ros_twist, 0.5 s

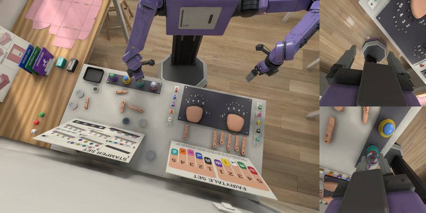R 395 -314 88, 0 0 -100, -88 -47 0, 38. L 400 308 165, 0 0 -100, 41 -91 0, 94. Base. Camera 826 -157 984, -29 -3 -96, -3 100 -3

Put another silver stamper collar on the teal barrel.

right_twist: {linear: {x: 0.002, y: 0.001, z: -0.024}, angular: {x: 0.00, y: 0.00, z: 0.00}}
right_gripper: {position: 0.028}
left_twist: {linear: {x: 0.000, y: 0.000, z: 0.000}, angular: {x: 0.00, y: 0.00, z: 0.00}}
left_gripper: {position: 0.094}
cmd_vel: {linear: {x: 0.000, y: 0.000}, angular: {z: 0.000}}
